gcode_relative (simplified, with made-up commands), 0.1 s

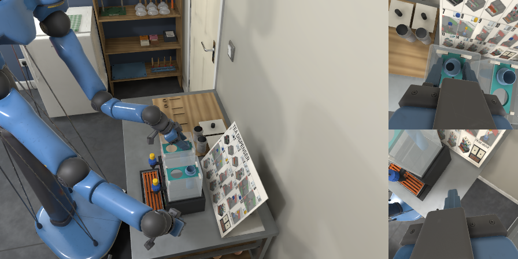R 684 -332 199, 24 52 -82, 91 -42 0, 0. L 643 19 242, 54 20 -82, 36 -93 0, 47. Base. Camera 785 -861 1194, -8 71 -70, 99 14 3

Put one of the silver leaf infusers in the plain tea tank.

T1 G91 G1 X0.0 Y0.0 Z0.0 A0.0 B0.0 C0.0 S0.1
T2 G91 G1 X1.9 Y1.4 Z7.6
